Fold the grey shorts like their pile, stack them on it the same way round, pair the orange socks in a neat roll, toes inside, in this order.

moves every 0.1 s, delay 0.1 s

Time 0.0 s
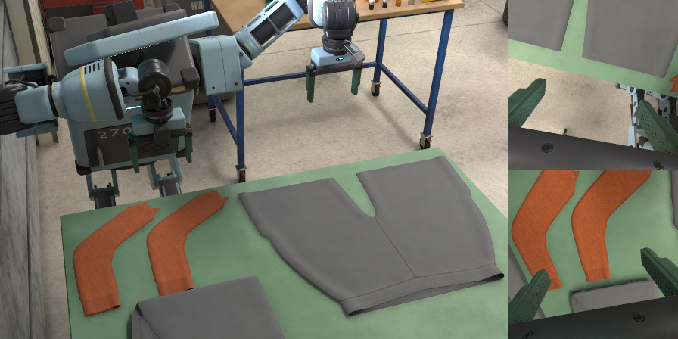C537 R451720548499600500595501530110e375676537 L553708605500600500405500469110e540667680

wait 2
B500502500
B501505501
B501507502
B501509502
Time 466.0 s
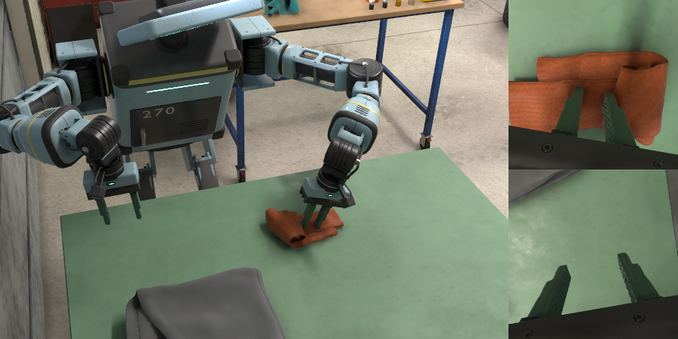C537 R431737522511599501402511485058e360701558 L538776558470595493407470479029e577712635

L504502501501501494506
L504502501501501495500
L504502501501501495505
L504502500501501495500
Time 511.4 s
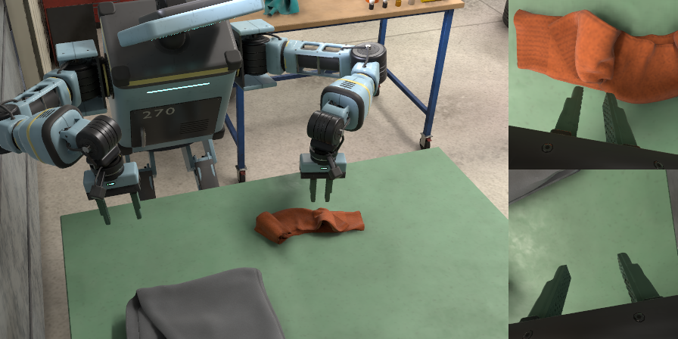C537 R431737522511599501402511485058e360701558 L546766574499600500400499496026e581703643

L509488499500499505500e502497506
L511493498500499505500
L514496497500499506500
L516497497500499506500
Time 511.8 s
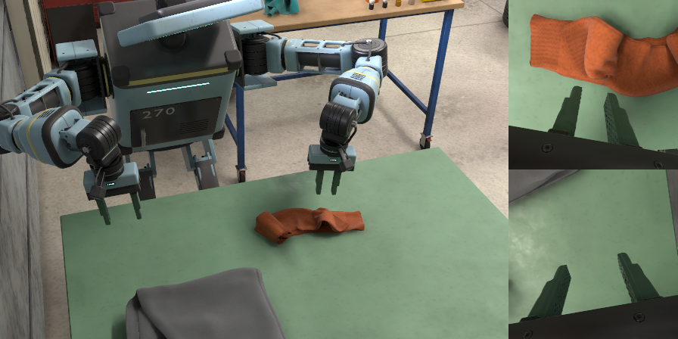C537 R431737522511599501402511485058e360701558 L549760573492600499401492494029e581701645

L519497496499499507500
L521498495499500507500
L523499494500500508500
L523499494500500508500
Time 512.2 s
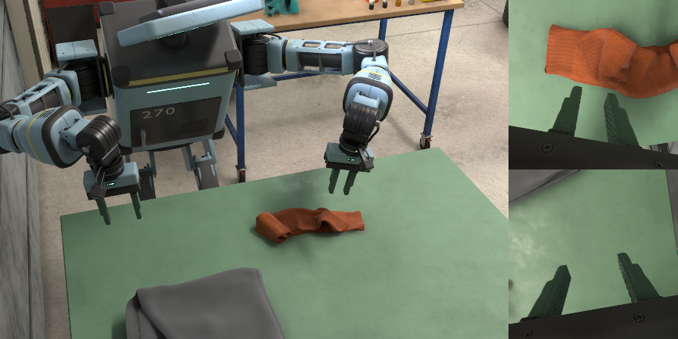C537 R431737522511599501402511485058e360701558 L558759571481598498402481494029e583703648

L515499496
hold
hold
hold
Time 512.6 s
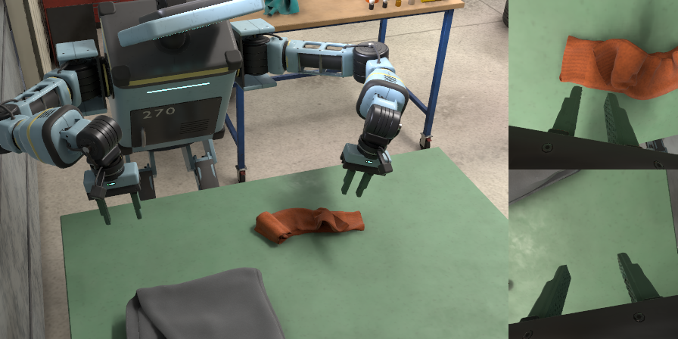C537 R431737522511599501402511485058e360701558 L564759570474597499404474493029e583705648

L500504497499494504500
L500508495498489509497
L501510495498488510500
L500510494498489509497
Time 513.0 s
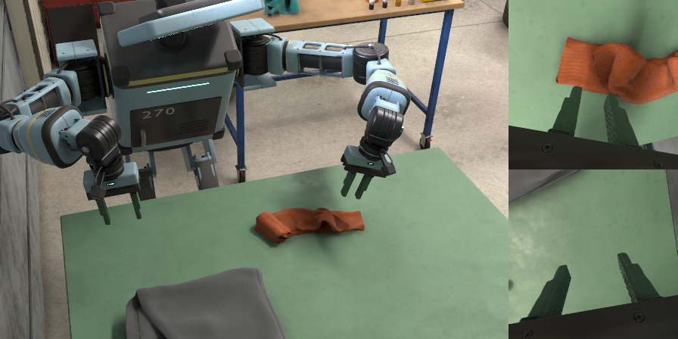C537 R431737522511599501402511485058e360701558 L564760568469595495406468486026e583706648

L499509494497490509500
L499509495497490509500e502504506
L500509496498490508500e502503506
L500509497498491508495
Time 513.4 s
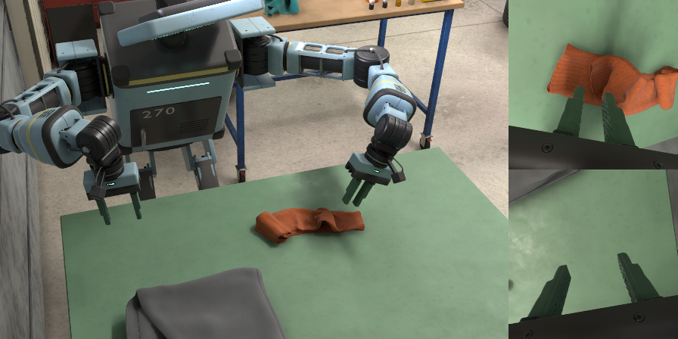C537 R431737522511599501402511485058e360700558 L564765566458589486415455473023e584709651

L499510498498492508500
R500498499500500500500 L499506497497492507500
R500500500 L498508498497493507500
L497509499496493507500
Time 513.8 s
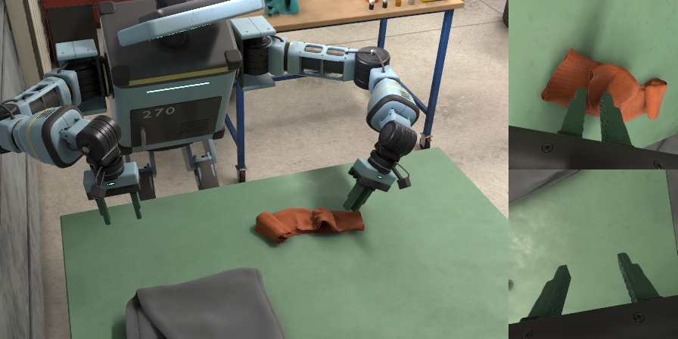C537 R431737521511599501402511485058e360701558 L564768565450584477425445464018e585712654

L497510499496493507500
L497508499496494506500
L496507498497496505500
L497506499498497503500
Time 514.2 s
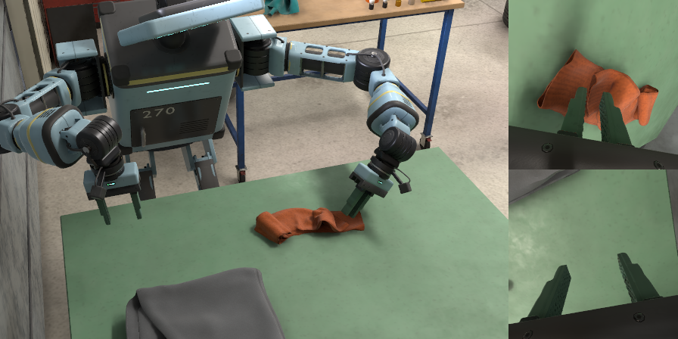C537 R431737522511599502402511485058e360701558 L562772564445577467435436460018e586716658

L497504499
L496503499
L496502497
L496501497
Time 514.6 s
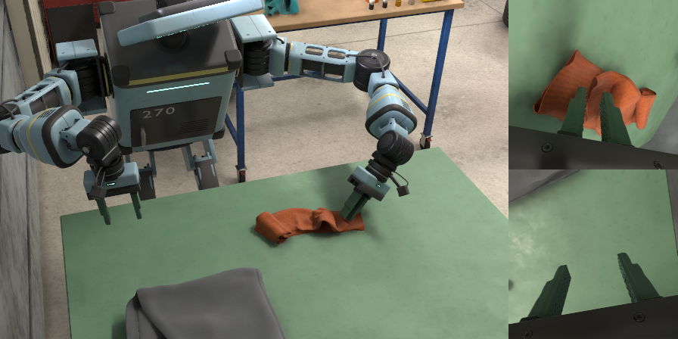C537 R431737522511599502402511485058e360701558 L560774564444574464438433459018e586717658

hold
hold
hold
L499500499499500501500
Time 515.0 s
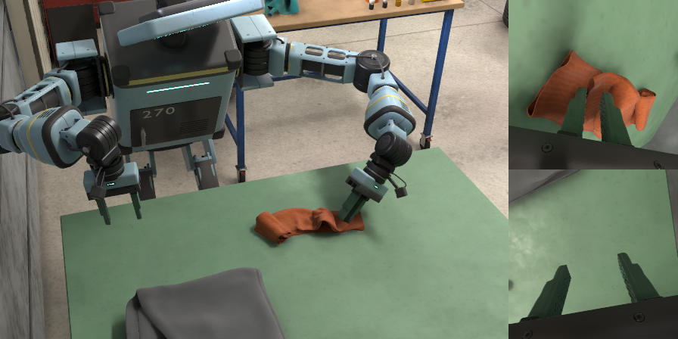C537 R431737522511599502402511485058e360701558 L560775563444575464437433459018e586717658

hold
L499501499500500501500
L499501499500500501500
L498500499499500501500
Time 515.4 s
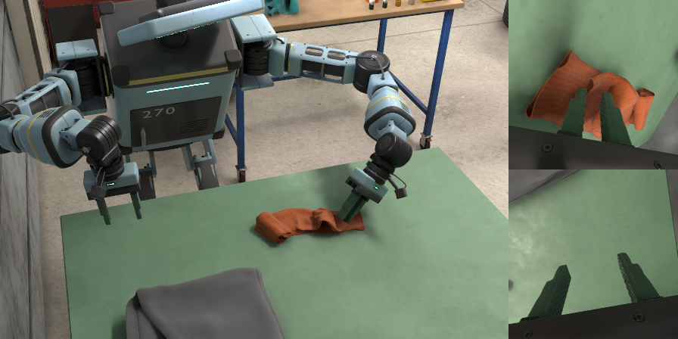C537 R431737522511599502402511485058e360701558 L559775563443573463438432460018e586717658

L498500499
L498500499
L497500498500500501500
L497500498499500501500
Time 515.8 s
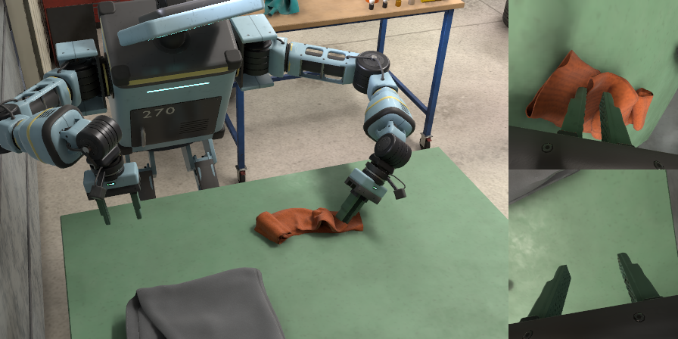C537 R431737522511599502402511485058e360701558 L558775562442573463439431460018e586718658

L498500498499500501500
L498500499
L497500499500500501500
L497500499
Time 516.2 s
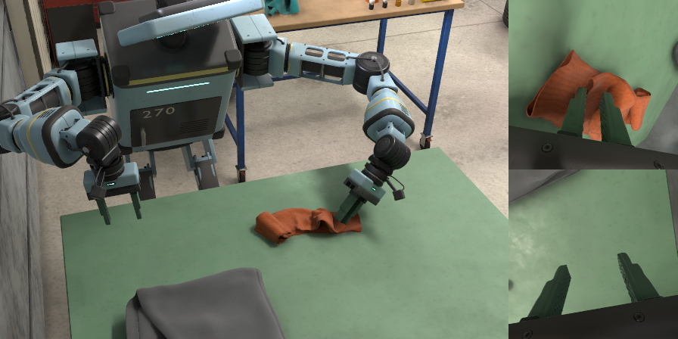C537 R431737522511599502402511485058e360701558 L557775562441572462440430461018e586718658

L498500498
hold
L499500499499500501500
hold
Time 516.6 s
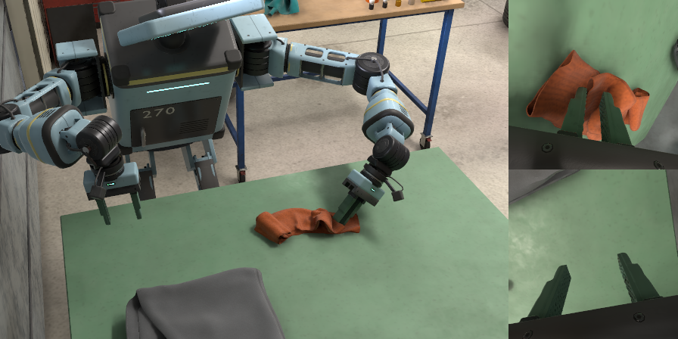C537 R431737522511599502402511485058e360701558 L557775561441571462441430461018e585718657

L499500500500500500500
hold
L499500500500500500497
L500500500501500498500
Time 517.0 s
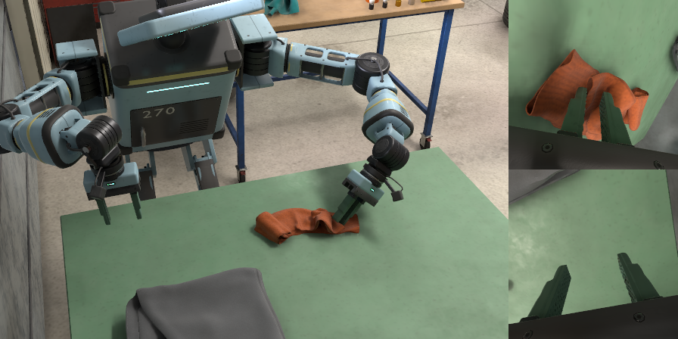C537 R431737522511599502402511485058e360701558 L556775561440571462441429461017e585719657

L500500500502500496500
L500500499504500494500
L500502500506500491496
L500502500508500488500
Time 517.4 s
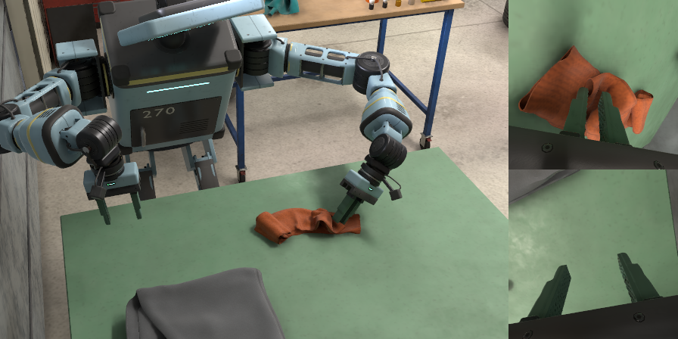C537 R431737522511599502402511485058e360701558 L556775561446576465436435458011e585717656

L500502500509500487497e497487488
L501501500509500485500
L502501501510499484500
L502501501510499484500
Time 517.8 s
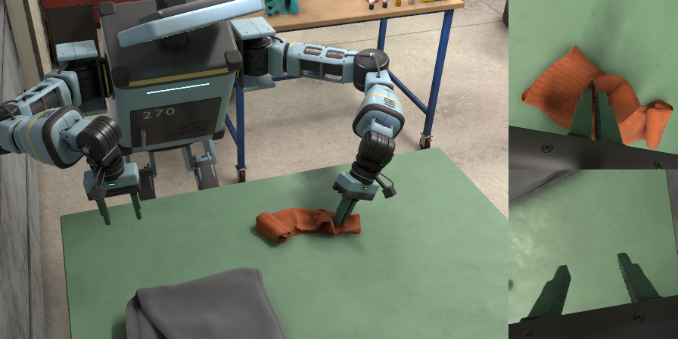C537 R431737522511599502402511485058e360701558 L556776561463590476425456451006e584712650

L502501501510500484497
L501500501510500485500e491486480
L501501501509500486500
L502500501508500488500
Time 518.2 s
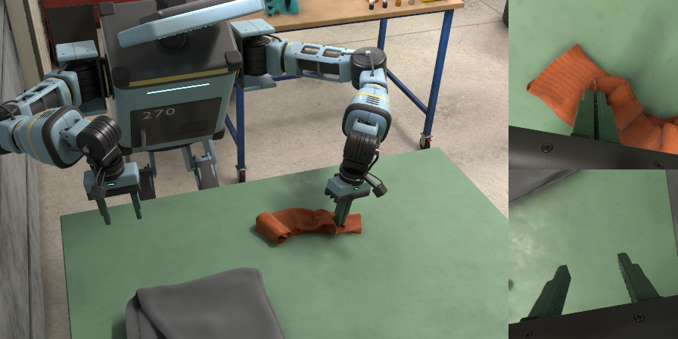C537 R431738522511599502402511485058e360701558 L557776561488599492417485446002e580706640

L502499500507500490500
L501500500505500492504
L500501501503500495500
hold
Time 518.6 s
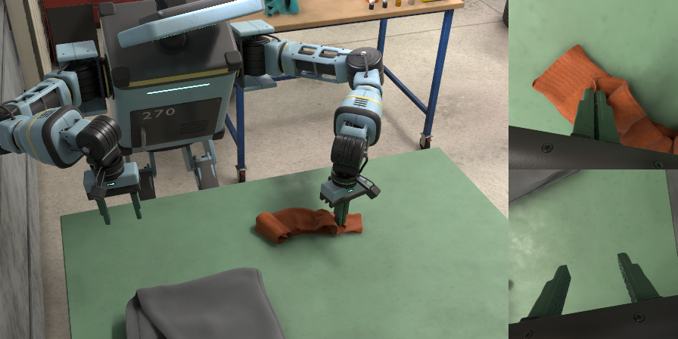C537 R431737521511599502402511485058e360701558 L557776561499600500416499445002e577704635

hold
hold
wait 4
L501498500497502504500
L503495501495505508500
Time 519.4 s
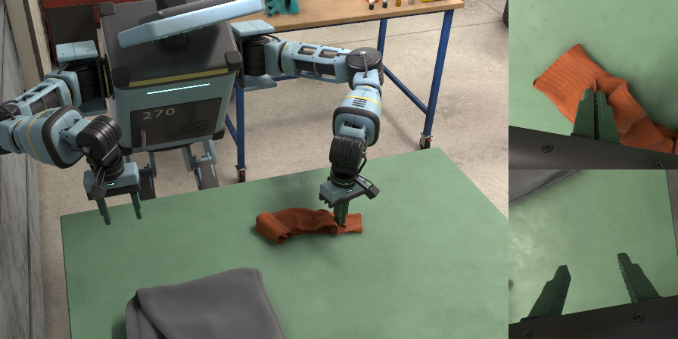C537 R431737522511599502402511485058e360701558 L557776562499600500416500445002e577704635

L504495501494506510500
L503497501495506510500
L504498501496507509500
L505498500496508509500e504502510
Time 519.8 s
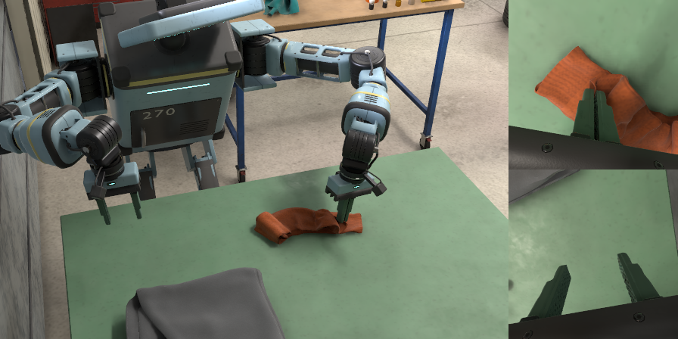C537 R431737522511599502402511485058e360701558 L559774562486599493413484453002e580706641

L506498500496508510500
L506498500497508510500
L506500500497509509500
L506498499497509508500
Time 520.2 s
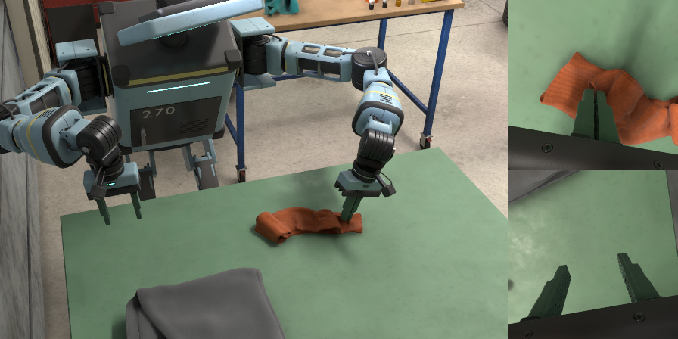C537 R431738522511599502402511485058e360701558 L561773562471595490412469465002e582708644

L506499500497509508500
L506499500497509507500
L505499499497508507500
L505499499498507506500
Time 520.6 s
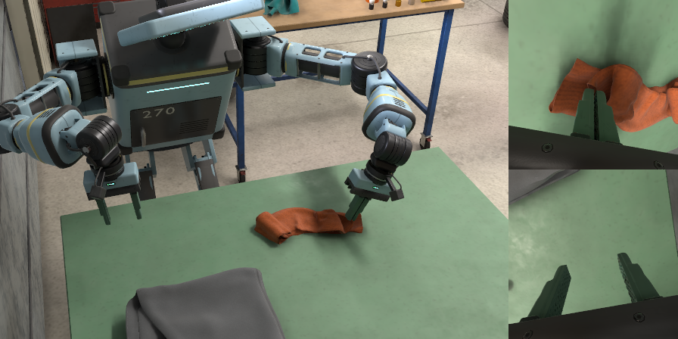C537 R431737522511599502402511485058e360701558 L564773562458590490412457479002e582711644

L505500500499507506500
L505500500499508506500
L505501499500508506500
L505501499500507505500
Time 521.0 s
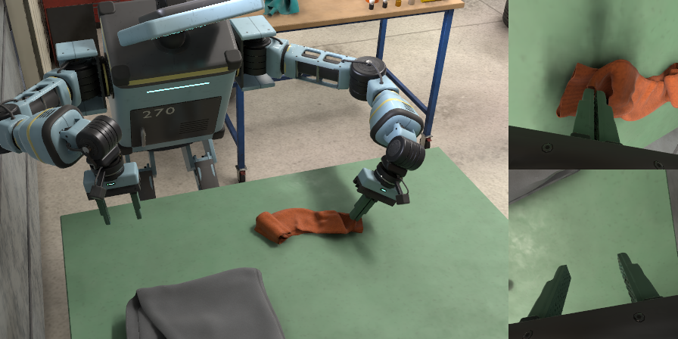C537 R431737522511599502402511485058e360701558 L566773562449585493415448490002e580714640

L504502499500507505500
L504501499500507504500
L503501500500504502500
hold
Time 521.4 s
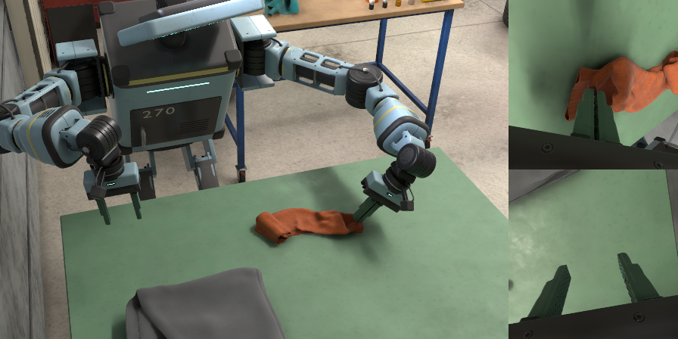C537 R431737522511599502402511485058e360701558 L568773561442581499419442499002e577716634

L500500500
hold
hold
hold
L502498500500503499500
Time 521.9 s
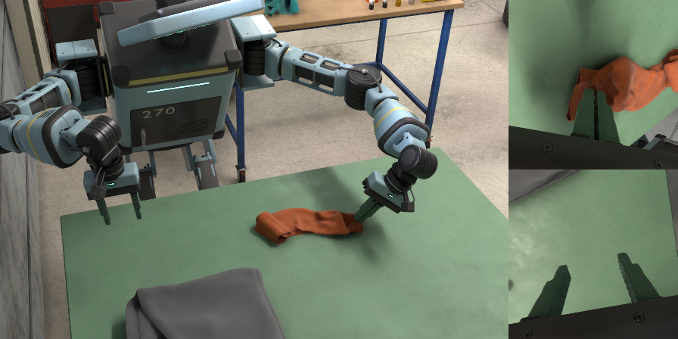C537 R431737522511599502402511485058e360701558 L568773561441581500419441500002e577717634

L504496501500505498500
L505495500500505498500
L505496500500504498500
L504497500500504498500
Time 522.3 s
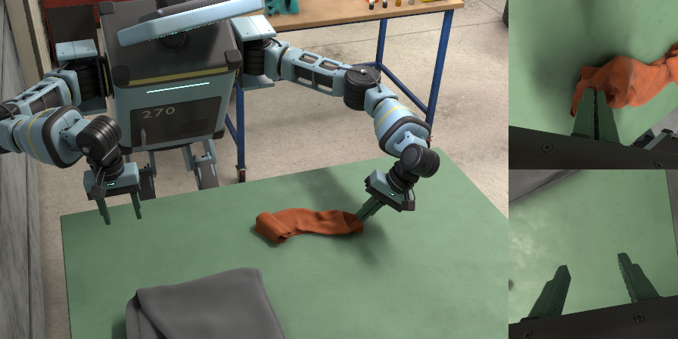C537 R431737522511599502402511485058e360701558 L570772561443582503418443505002e576716632

L505498500500504498500
L505499500500504498500
L505500499500504497500
L504501499500504498500
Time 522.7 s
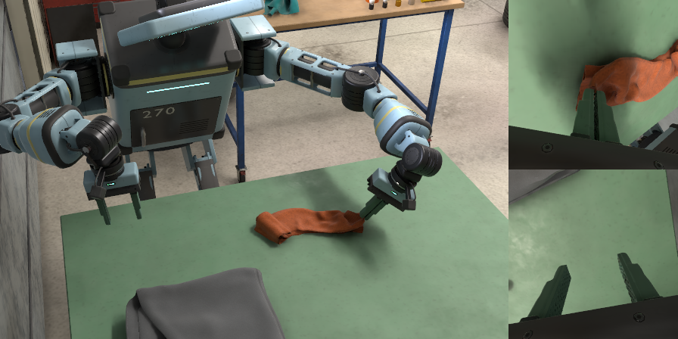C537 R431737522511599502402511485058e360701558 L572771561446584507416446510002e574715629

L504501499500504498500
L504501499500504498500
L504501499499503498500
L505502500499503498500
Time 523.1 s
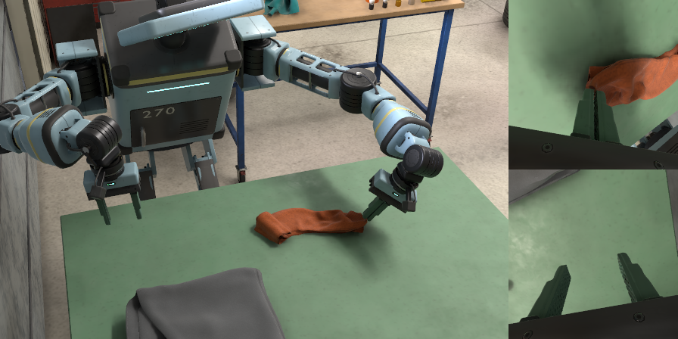C537 R431737522511599502402511485058e360701558 L574771561449586510416448515002e572715626

L504502500500503499500
L502501499
hold
hold
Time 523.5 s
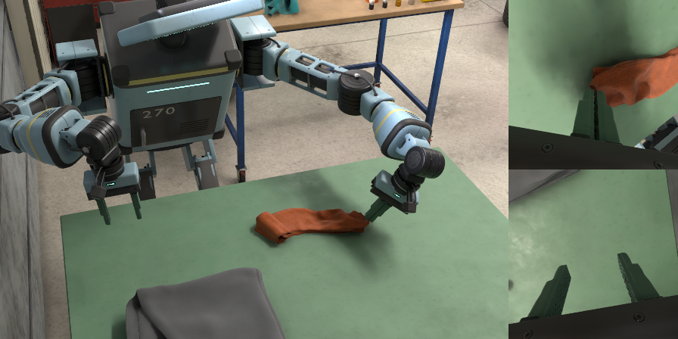C537 R431737521511599502402511485058e360701558 L576772561451586511415450518002e571715624

hold
L500503501500497501500
L499506501500495501500
L499506501500494502500
L498505501500495502500
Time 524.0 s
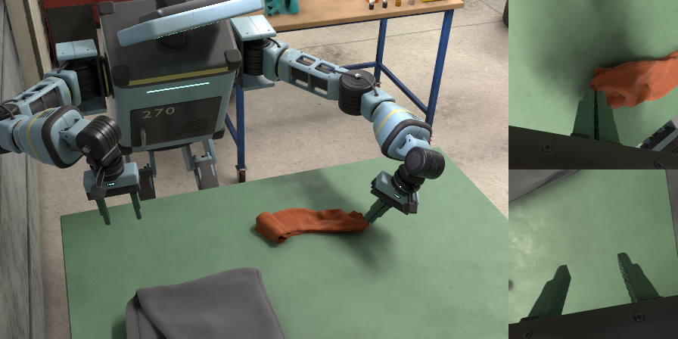C537 R431737521511599502402511485058e360701558 L575773561450586509415449514002e572716626

L499504501500496501500
L499502500500498501510
L500501500500499501508
hold
